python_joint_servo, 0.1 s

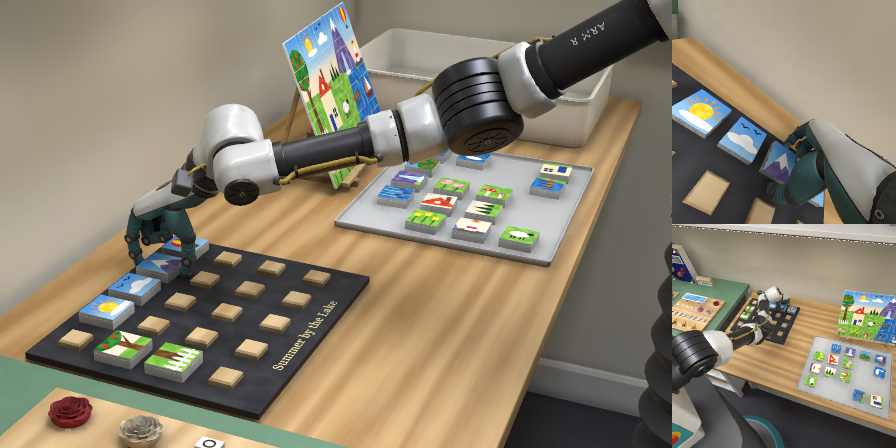R joints 23 46 42 20 -45 39, 395 -737 27, 0 -1 -100, 49 -87 0, 37, tips 15 11 124, 15 82 125, 6 45 64, -10 42 57, -22 42 51. Torso joints 399. Base. Camera 1042 399 686, -59 -69 -42, -77 63 3
arm.servo_j([0.398, 0.806, 0.730, 0.343, -0.792, 0.687])
arm.gripper.move(0.037)
arm.move_thumb(0.015, 0.011, 0.124)
arm.move_index(0.015, 0.082, 0.125)
arm.move_middle(0.006, 0.045, 0.064)
arm.move_ring(-0.010, 0.042, 0.057)
arm.move_little(-0.022, 0.042, 0.051)
torso.move(0.399)
base.move(0.000, 0.000, 0.000)

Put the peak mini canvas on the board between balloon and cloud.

arm.servo_j([0.400, 0.806, 0.729, 0.344, -0.791, 0.685])
arm.move_thumb(0.015, 0.012, 0.124)
arm.move_index(0.015, 0.082, 0.126)
arm.move_middle(0.006, 0.044, 0.068)
arm.move_ring(-0.010, 0.042, 0.060)
arm.move_little(-0.021, 0.041, 0.055)
